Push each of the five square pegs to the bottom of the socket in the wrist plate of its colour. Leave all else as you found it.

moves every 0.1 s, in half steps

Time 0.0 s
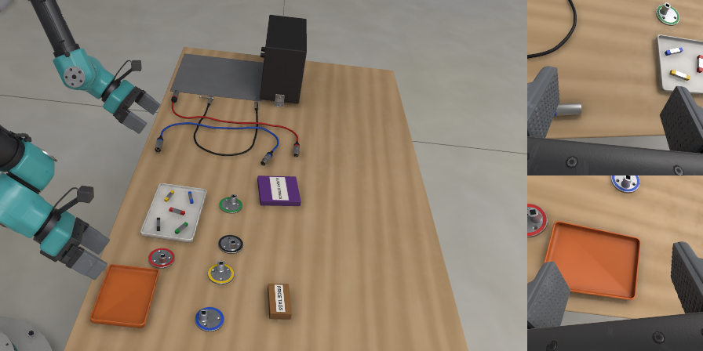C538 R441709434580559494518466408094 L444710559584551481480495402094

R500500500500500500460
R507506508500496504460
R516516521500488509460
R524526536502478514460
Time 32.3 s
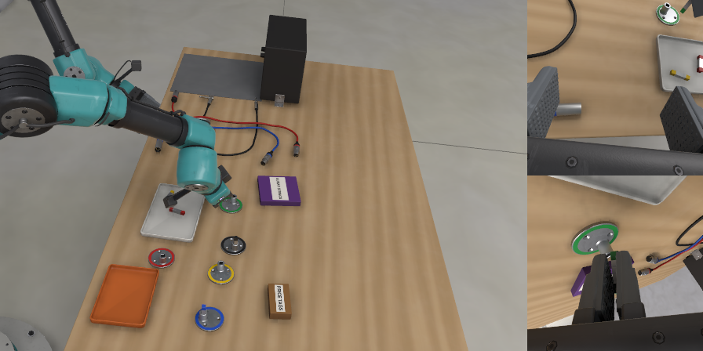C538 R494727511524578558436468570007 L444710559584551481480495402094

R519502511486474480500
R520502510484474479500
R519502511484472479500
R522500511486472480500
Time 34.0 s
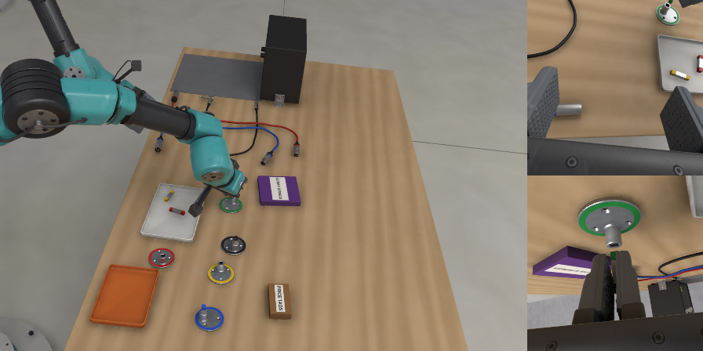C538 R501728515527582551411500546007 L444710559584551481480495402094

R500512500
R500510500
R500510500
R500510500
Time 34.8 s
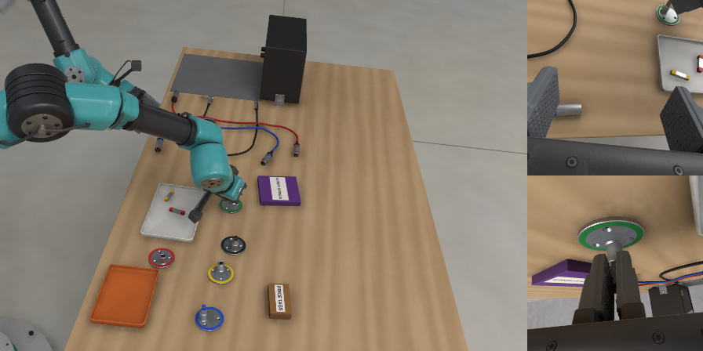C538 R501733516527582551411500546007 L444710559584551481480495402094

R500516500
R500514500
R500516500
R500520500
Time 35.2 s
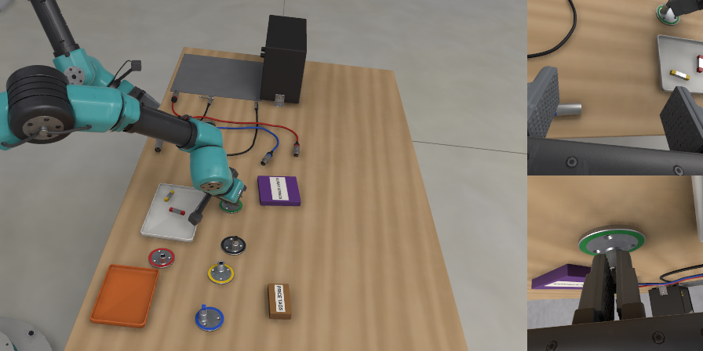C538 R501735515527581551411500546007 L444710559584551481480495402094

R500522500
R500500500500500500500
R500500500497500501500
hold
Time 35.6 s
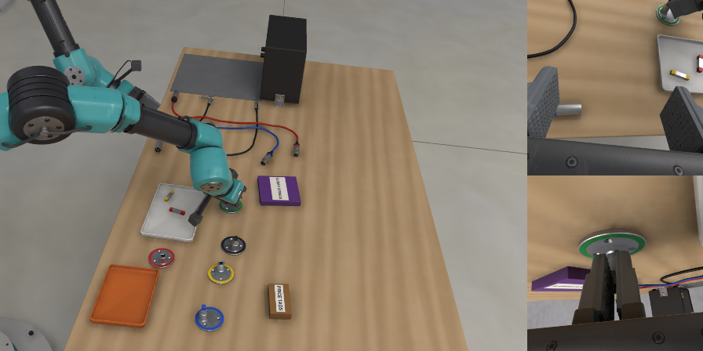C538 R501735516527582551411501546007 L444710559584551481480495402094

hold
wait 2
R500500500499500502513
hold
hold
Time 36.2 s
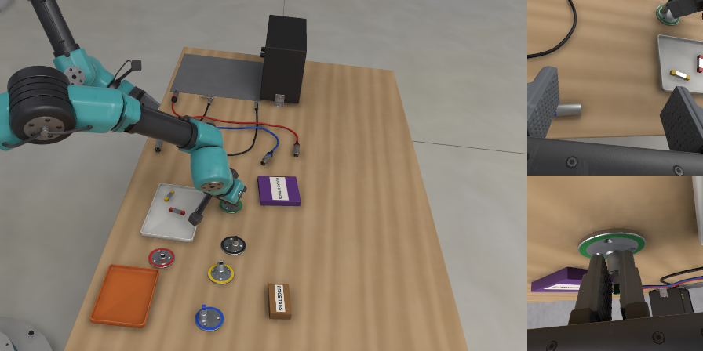C538 R501735516526582551411500546016 L444710559584551481480495402094

hold
R500500500500500500505
R498492499498506504500
R495482497496512507500
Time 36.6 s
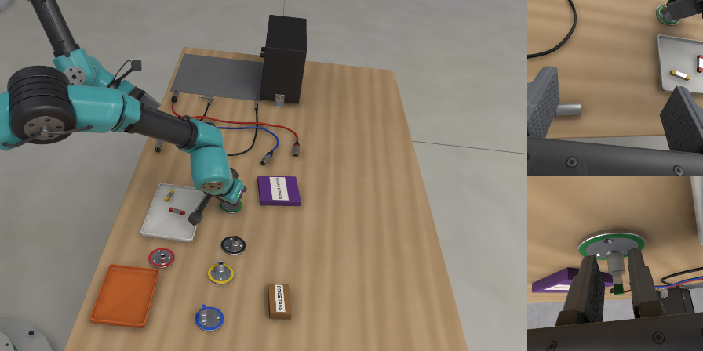C538 R501735515526583550412499548025 L444710558584551481480495402094

R486472497494522508500
R478472496490528511500
R472472493490532511500
R470478489490534511500
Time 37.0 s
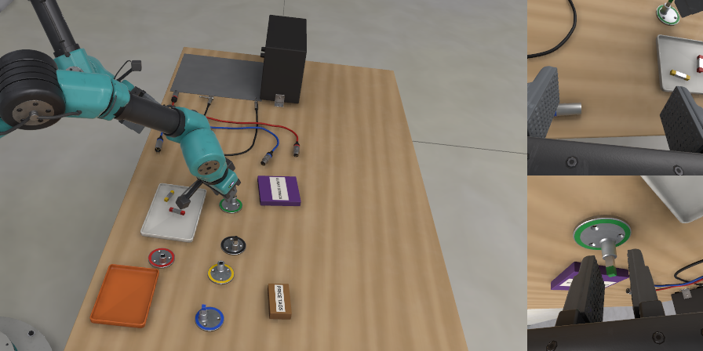C538 R497729514529587539423496564025 L444710559584551481480495402094

R467482490489534508500
R463488489488534505500
R462490490489534504500
R462492490490534502500
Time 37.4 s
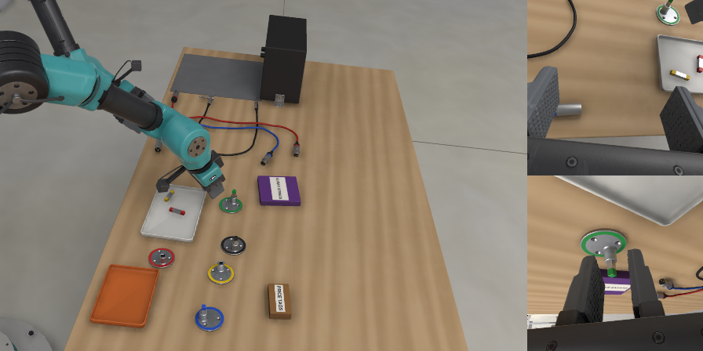C538 R489725512533591524442499582025 L444710558584551481480495402094

R465496490491536500500
R465498490492536498500
R464500491492534494500
R464500491493534492500
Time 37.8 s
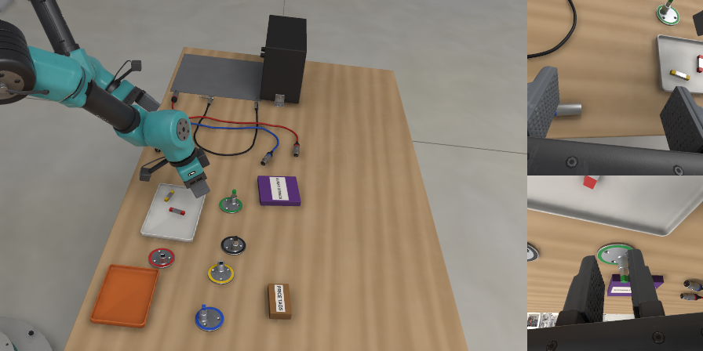C538 R481725510539592509465505594025 L444710558584551481480495402094

R465504490495536491500
R467506490496536489500
R467508490498534490500
R467510490499534488500
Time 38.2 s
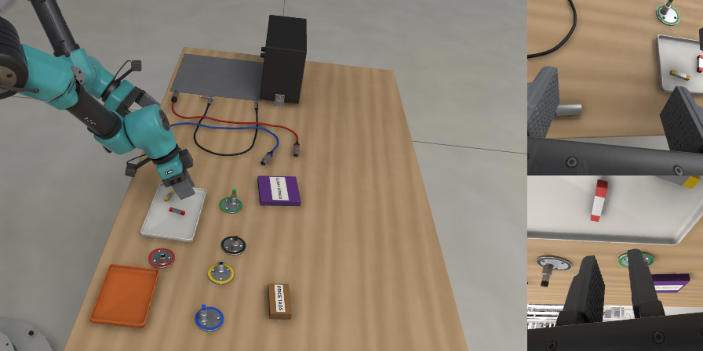C538 R474726508546589495491510599025 L444710559584551481480495402094

R470512489501532485500
R470516492503532484500
R475518492507532486500
R478520494510532485500
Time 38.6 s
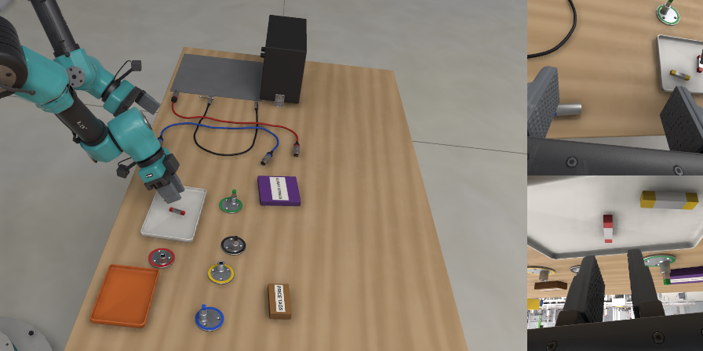C538 R467729506553583485516507598025 L444710559584551481480495402094

R484516497509526487500
R491514500507518490500
R496508500505510494500
hold
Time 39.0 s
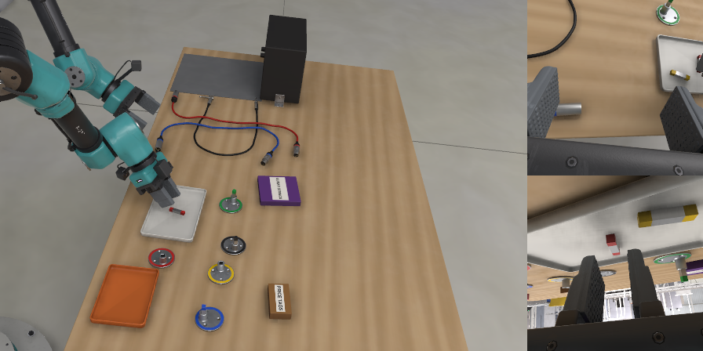C538 R465732506557580482531500595025 L444710559584551481480495402094

R501500498500500500500
hold
hold
R511506496
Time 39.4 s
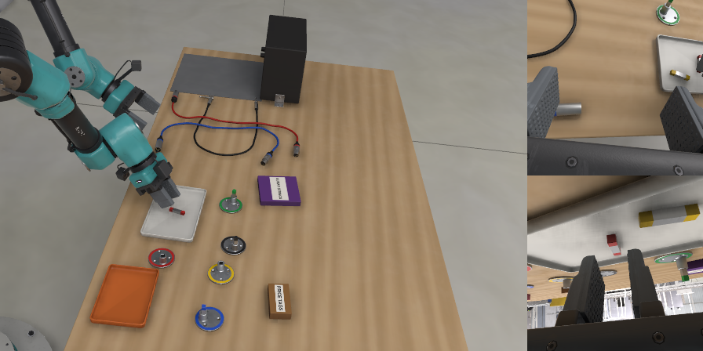C538 R465732506557580482531500595025 L444710559584551481480495402094

R523514494500500500493
R521518494
R508518497
R503514499
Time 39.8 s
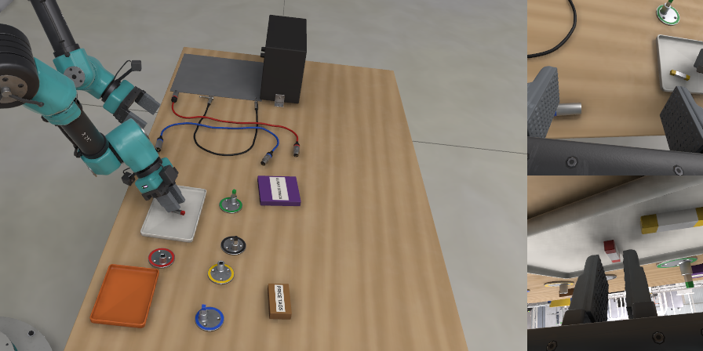C538 R469735505557580481531500595018 L444710559584551481480495402094

R500510500
hold
hold
R500500500500500500482
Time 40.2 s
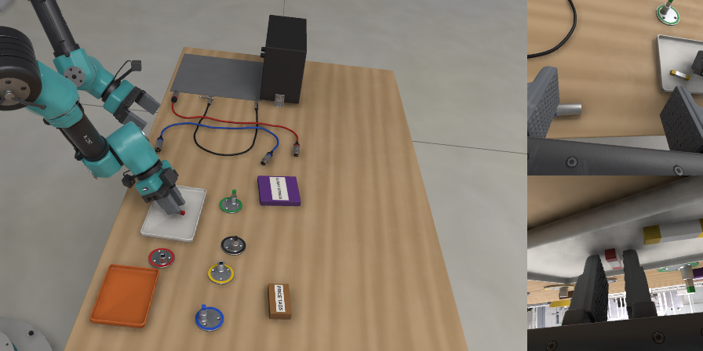C538 R469737505557580481531500595018 L444710559584551481480495402094

hold
hold
hold
hold
hold
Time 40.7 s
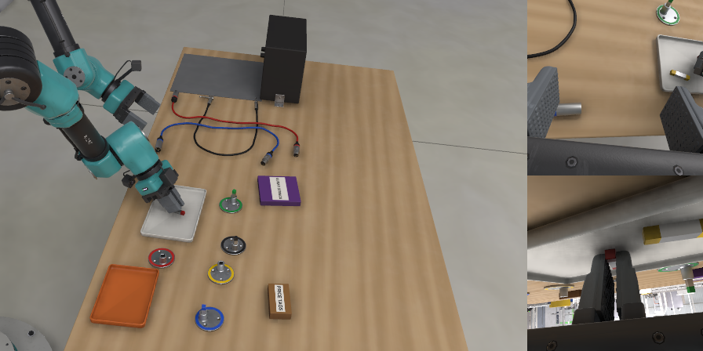C538 R469737505557580481531500595007 L444710559584551481480495402094

R500494500499506506500
R500486500497514514500
R498480499498520521500
R497478496498522526500
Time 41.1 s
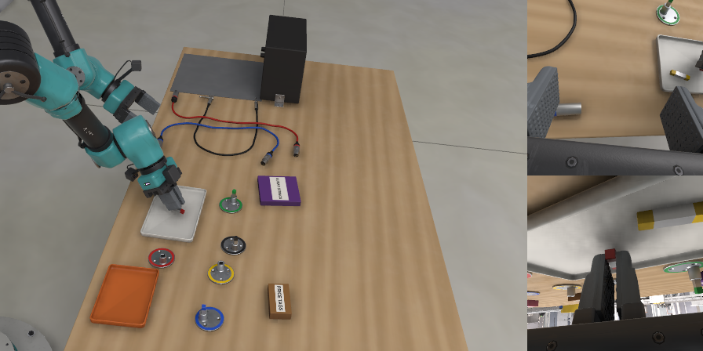C538 R468734504548585476539504592007 L444710559584551481480495402094

R495476493499524529500
R493478492501524530500
R494480490505524531500
R494482490507524530500
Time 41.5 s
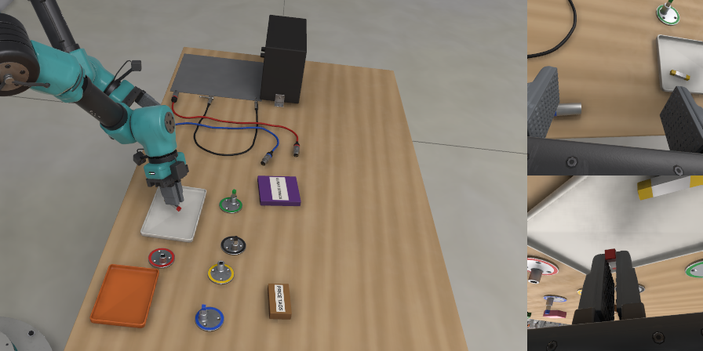C538 R467730502523593472553512584007 L444710559584551481480495402094

R495484488507524530500
R495486487510522529500
R494486486513522529500
R494486486514524527500
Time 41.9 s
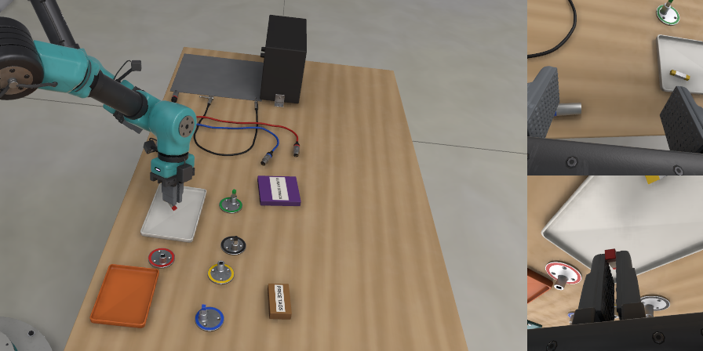C538 R466726500498598478563518575007 L444710558584551481480495402094

R494488486516524526500
R497488483517524524500
R497488483520524523500
R495490482521524521500
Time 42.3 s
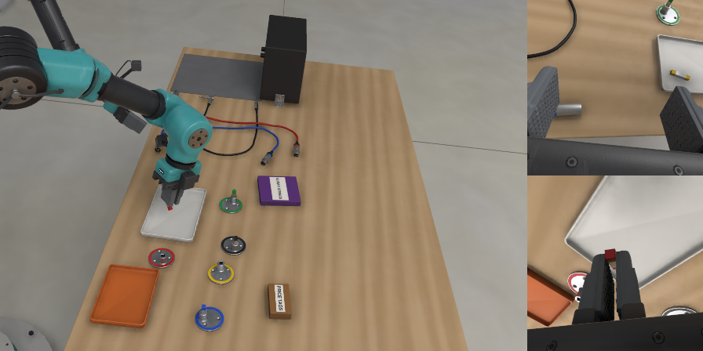C538 R465724496478597494572521566007 L444710559584551481480495402094

R495490482522524520500
R498490481522524518500
R498492481524526514500
R496494480525526512500
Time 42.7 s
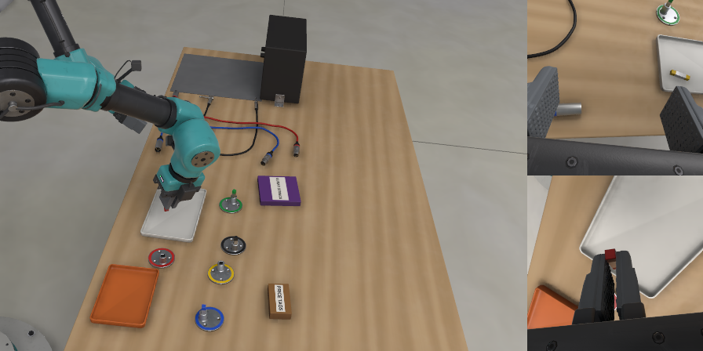C538 R464722492466593516581520555007 L444710559584551481480495402094

R496494480525526512500
R496494480524528510500
R496494480525528508500
R496494480524528505500
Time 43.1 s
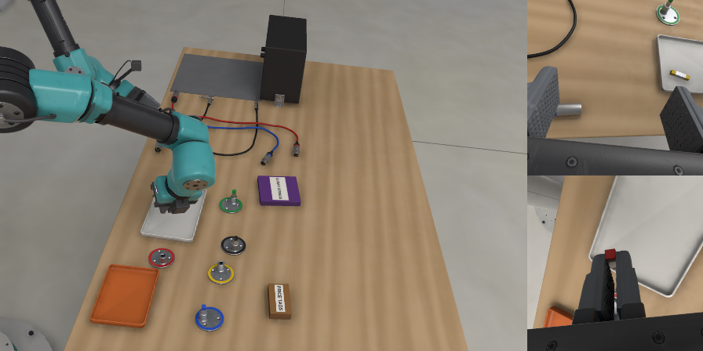C538 R463721488465585540590517541007 L444710558584551481480495402094

R496496480523530503500
R497496479523532503500
R495498478521532502500
R495498478521532499500
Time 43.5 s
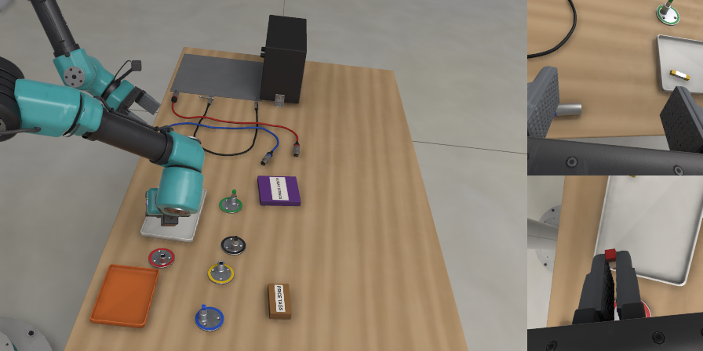C538 R462720484476576560597513522007 L444710559584551481480495402094

R495498478520532496500
R495498478518532495500
R495498478515534496500
R495500478515534496500
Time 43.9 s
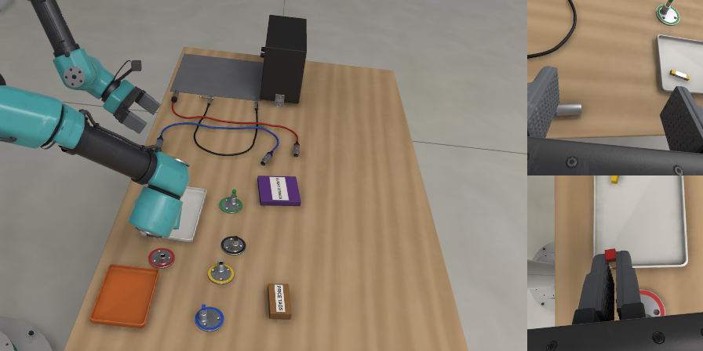C538 R461720479495567574600509499007 L444710559584551481480495402094

R495502478513534495500
R495500478512536495500
R495502478510536494500
R494502477508536493500
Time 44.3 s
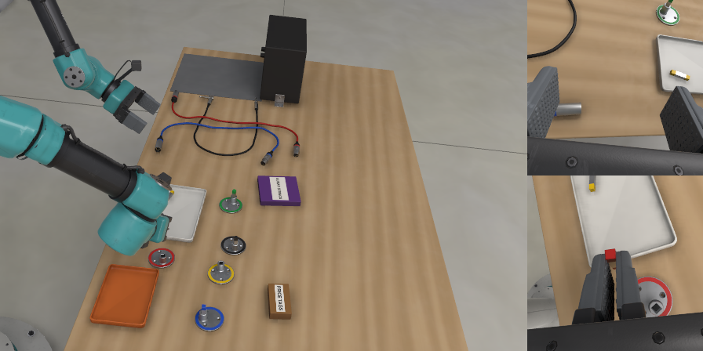C538 R460720474518560578596506473007 L444710559584551481480495402094

R493504479505538494500
R494502479504536495500
R494504479503536495500
R494506477502538496500
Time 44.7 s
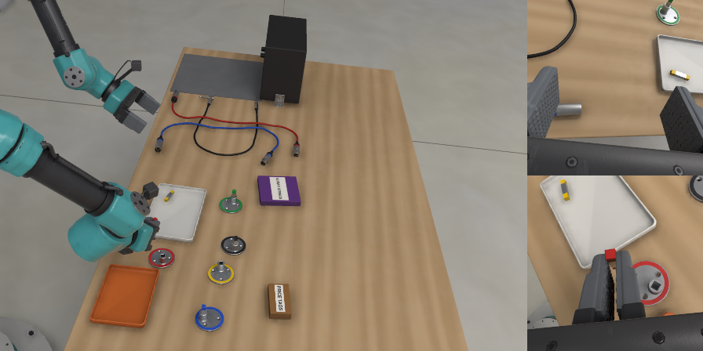C538 R459721470542556571585503447007 L444710559584551481480495402094

R493506479499538497500
R494506479499536497500
R495506482498536499500
R495510482497536501500
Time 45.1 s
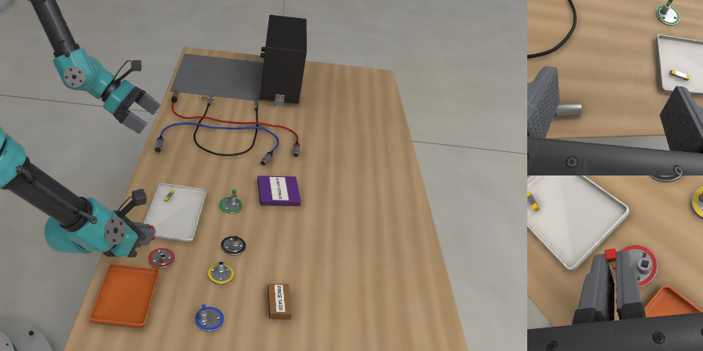C538 R458722465561556556567502426007 L444710558584551481480495402094

R496510485497534501500
R497510483497532501500
R498510486496530503500
R498512486496530505500
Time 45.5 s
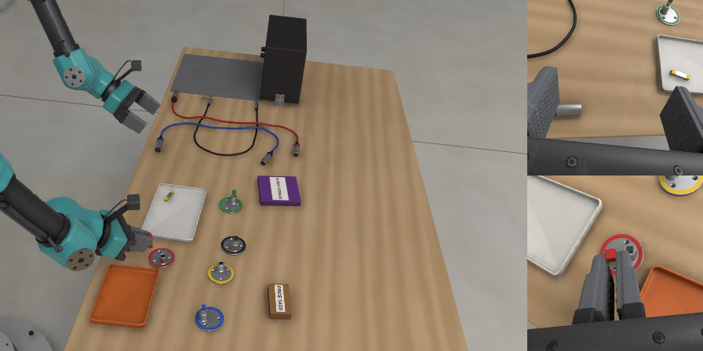C538 R457725462571559538547501412007 L444710558584551481480495402094

R498512490496524503500
R499508493
R501504498500504500500
R500502500
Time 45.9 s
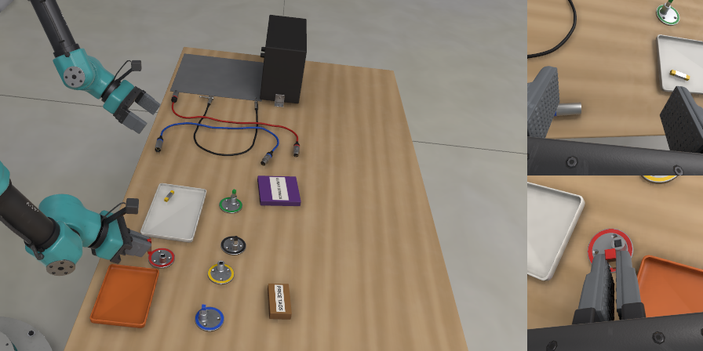C538 R457726460574560529537500407007 L444710558584551481480495402094

hold
hold
hold
R504500502
R508502502
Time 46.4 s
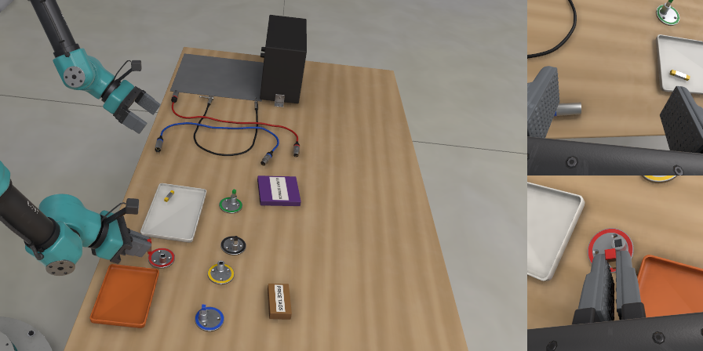C538 R457727460574560529536500407007 L444710559584551481480495402094

R510504503
R510504503
R510502503
R510502503
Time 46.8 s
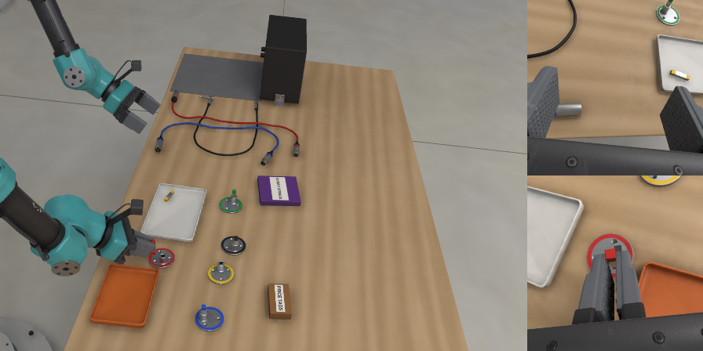C538 R459727461574560529536500407007 L444710559584551481480495402094

R511504505
R511504505
R510504503
R510504503
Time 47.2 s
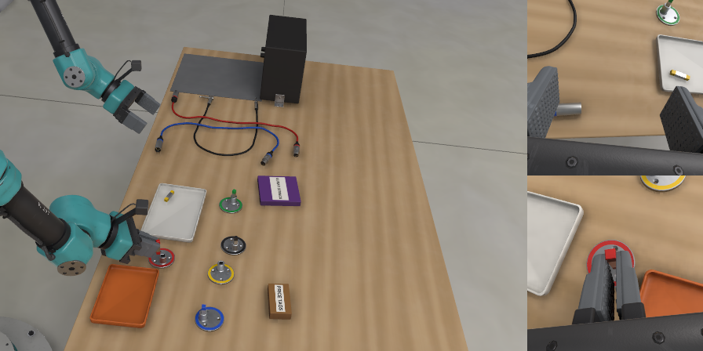C538 R461728462574560529536500407007 L444710559584551481480495402094

R510504503
R510504503
R508504502
R504508502
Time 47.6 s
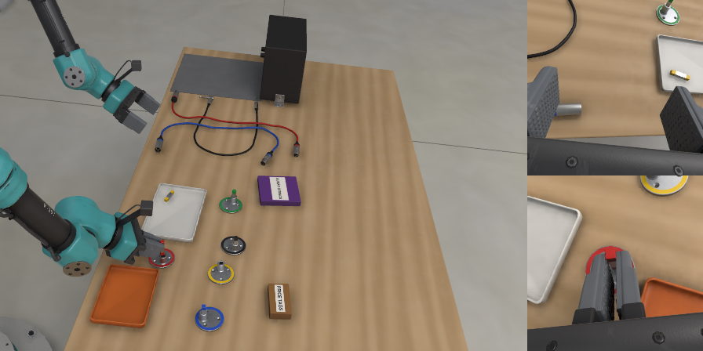C538 R464729462574560529536500407007 L444710559584551481480495402094

R500512500
R500512500
R500512500
R500512500
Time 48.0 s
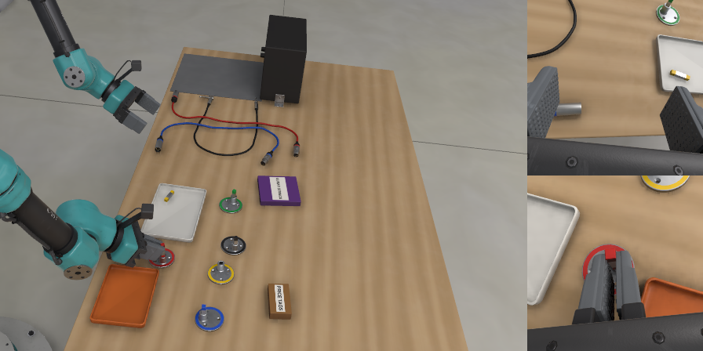C538 R464732462574560529537500407007 L444710559584551481480495402094

R500510500
R500512500
R500514500
R500514500
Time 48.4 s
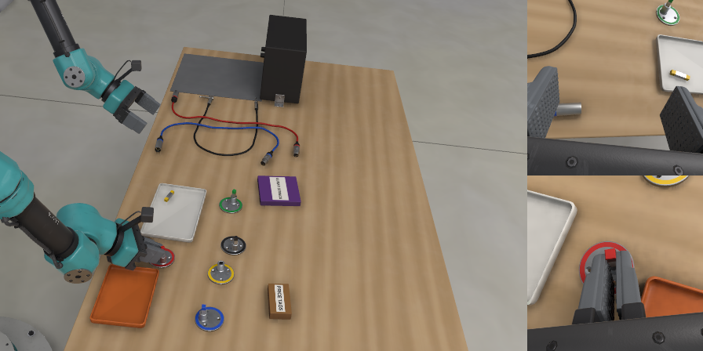C538 R464734462575560529537500407007 L444710559584551481480495402094

R500514500
R500516500
R500518500
R500500500500500500500
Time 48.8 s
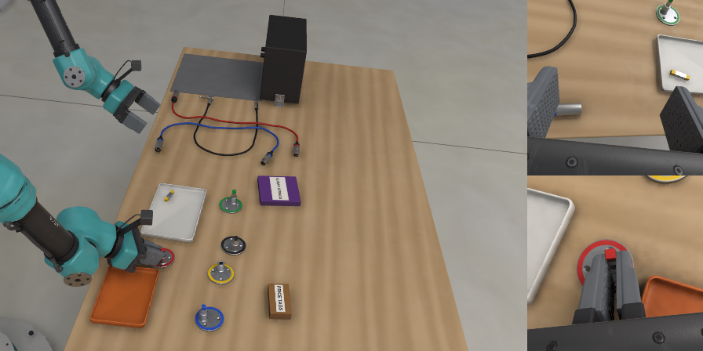C538 R464735462575559529536500407007 L444710559584551481480495402094

R500500500499500502500
hold
hold
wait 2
R500500500499500502513
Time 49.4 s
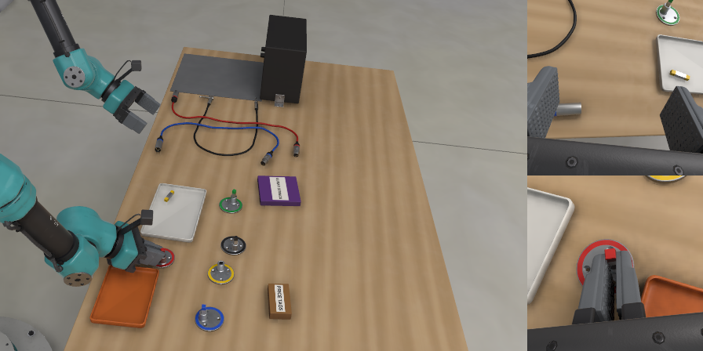C538 R464735462575560529536500407007 L444710558584551481480495402094

hold
hold
hold
R500498500500500500505
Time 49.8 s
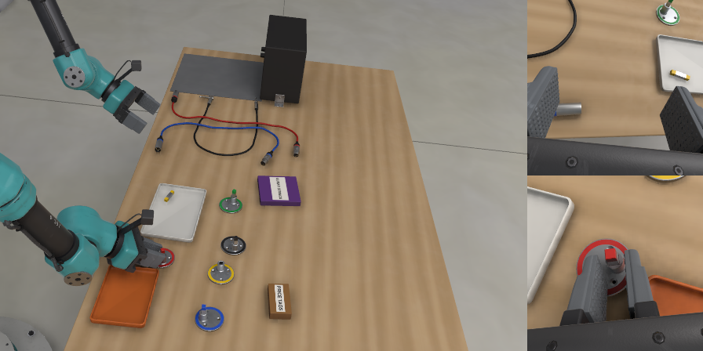C538 R464735462574560529536500407020 L444710559584551481480495402094

R501480507501494498500
R501454516504486497500
R500440540506478496500
R498442568506470496500
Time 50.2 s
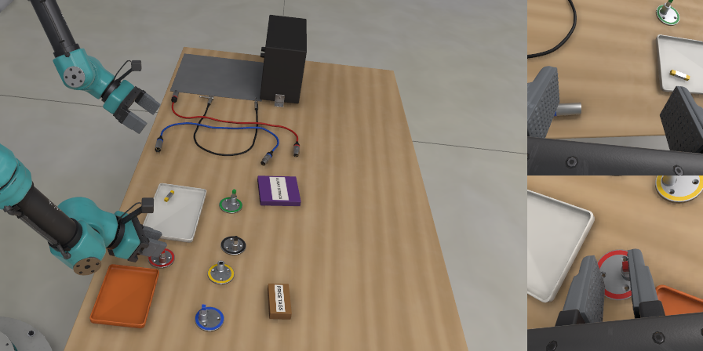C538 R464727467572558538545501411025 L444710558584551481480495402094

R498454590504466497500
R499466598504464497500
R500482605505462498500
R499494606503464499500
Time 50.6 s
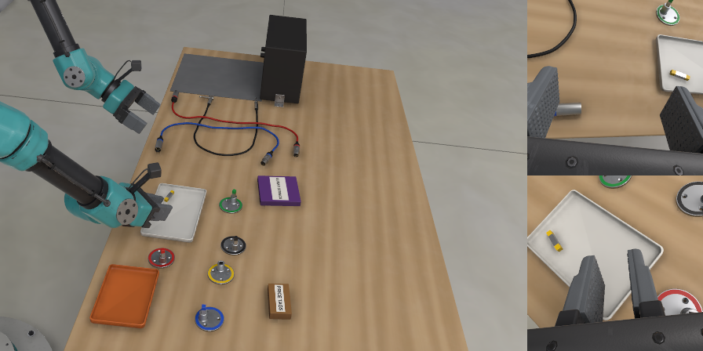C538 R463719487561555558567503426025 L444710558584551481480495402094

R496506607500464500500
R497514606498464499500
R498528595497464501500
R497538579496464500500
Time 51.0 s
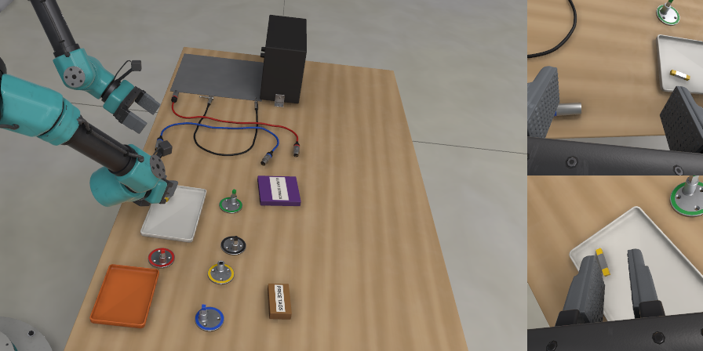C538 R463722510543555571585502447025 L444710559584551481480495402094

R498540555494470499500
R497536530496478500500
R497524510498486499500
hold
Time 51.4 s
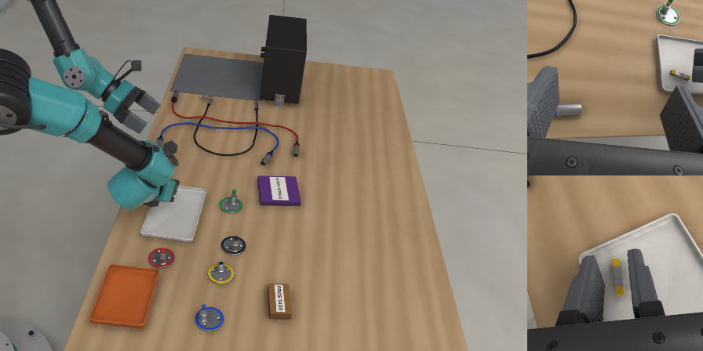C538 R462730518530557576593500463025 L444710559584551481480495402094

hold
hold
R502500501
R500504500
R497514501
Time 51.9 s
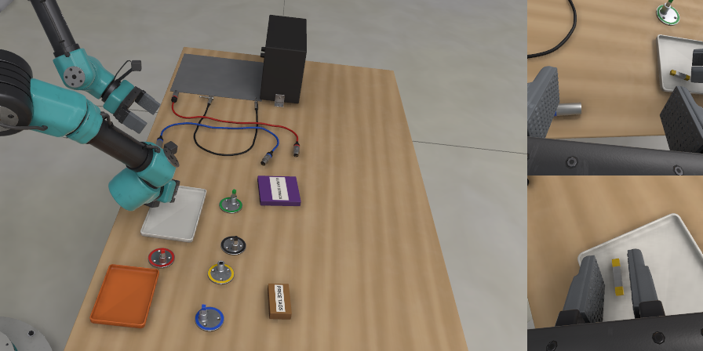C538 R463730518530557576593500463025 L444710559584551481480495402094

R497522501500498500493
R497524501
R498520499
R500512500
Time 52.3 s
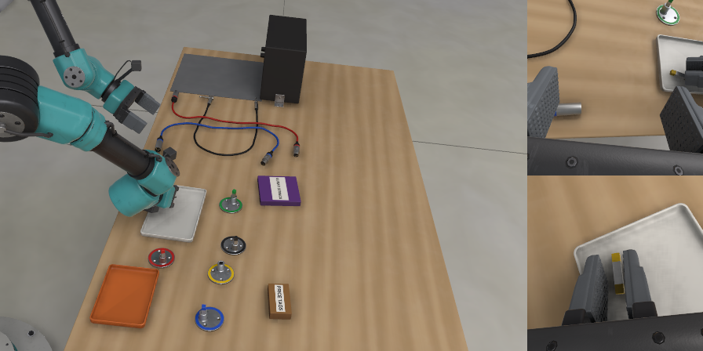C538 R462735518529557577593500464018 L444710559584551481480495402094

R500508500
hold
hold
R500500500500500500482
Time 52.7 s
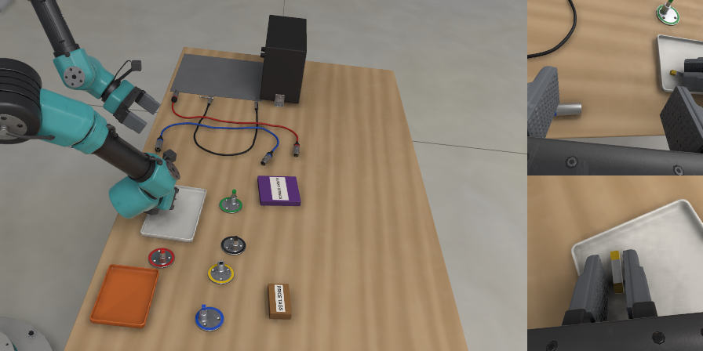C538 R462736518529557577593500464018 L444710559584551481480495402094

hold
hold
hold
hold
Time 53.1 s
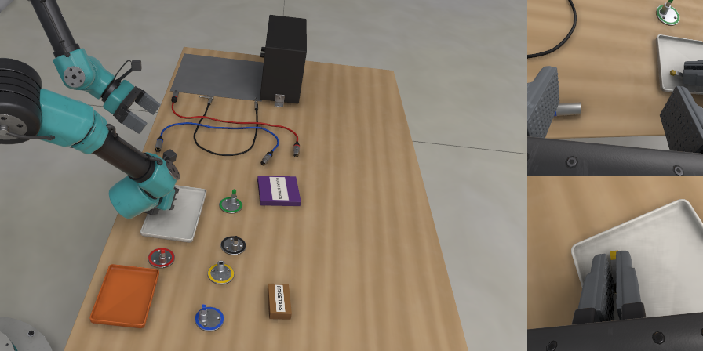C538 R462736518529557577593500464007 L444710559584551481480495402094

hold
R500484500490498502500
R504470497483496503500
R509464491476494504500
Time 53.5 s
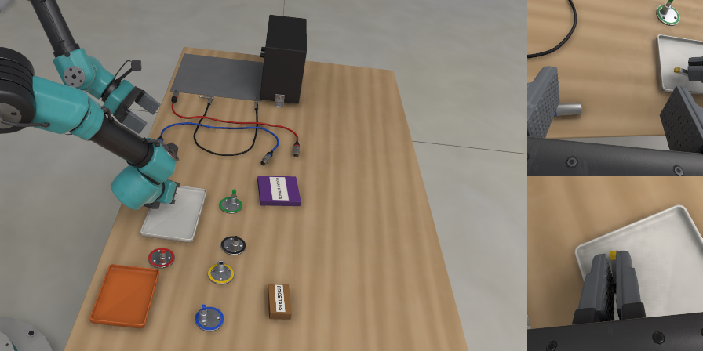C538 R462732518527564572594499467007 L444710558584551481480495402094

R512466486471494504500
R515466483470494501500
R520474477470494501500
R523478471470494503500
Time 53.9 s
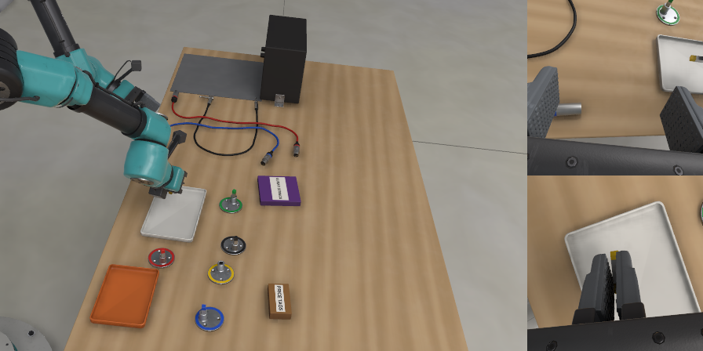C538 R466725513521578558596494472007 L444710558584551481480495402094

R526482466467494504500
R529486459464494505500
R531490455462492504500
R532496453462492504500
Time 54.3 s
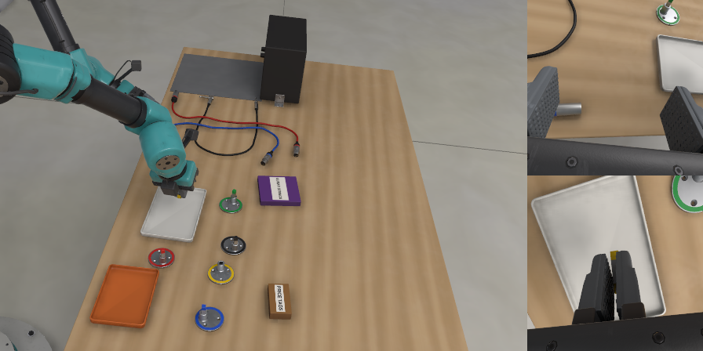C538 R472722504516591537598492480007 L444710559584551481480495402094

R532500453462492504500
R533502451462492504500
R533502451462490504500
R531504451462490506500
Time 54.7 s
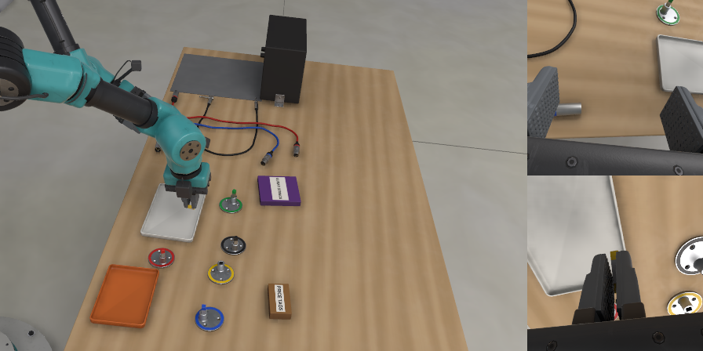C538 R479723494511599512599491489007 L444710559584551481480495402094

R531508451462492506500
R532508449462492504500
R532508449462490504500
R532508449462490504500
